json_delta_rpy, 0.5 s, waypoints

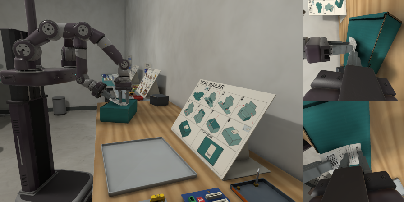R 519 -8 102, -1 -1 -100, 100 3 -1, 32. L 442 -9 116, 87 -5 -50, -50 -1 -87, 0. Base. Camera 841 -1049 355, -14 96 -22, 99 15 3

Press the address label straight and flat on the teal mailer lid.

{"right": {"position": {"x": -0.1, "y": -0.5, "z": -6.0}, "rotation": {"roll": -0.1, "pitch": -0.3, "yaw": -0.1}, "grip": 0.33}, "left": {"position": {"x": 1.0, "y": -0.2, "z": -0.8}, "rotation": {"roll": 0.0, "pitch": 0.1, "yaw": 0.0}}}
